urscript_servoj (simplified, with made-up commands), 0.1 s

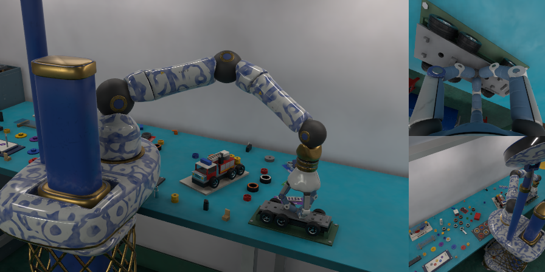R joints 50 74 -58 79 64 66 -22, 135 -537 45, 0 5 -100, -10 -99 -5, 10, tips 0 -13 132, 12 6 132, -12 6 132. Torso joints 587. Base. Camera -1038 -637 757, 88 29 -39, 33 -94 2
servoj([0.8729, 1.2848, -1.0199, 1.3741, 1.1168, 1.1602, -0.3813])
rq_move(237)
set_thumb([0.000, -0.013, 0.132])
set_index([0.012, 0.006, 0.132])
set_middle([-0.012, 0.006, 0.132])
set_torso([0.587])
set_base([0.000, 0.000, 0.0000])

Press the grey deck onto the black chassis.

servoj([0.8756, 1.2905, -1.0140, 1.3720, 1.1200, 1.1535, -0.3821])
rq_move(255)
set_thumb([0.000, -0.006, 0.127])
set_index([0.003, 0.001, 0.125])
set_middle([-0.004, -0.001, 0.125])
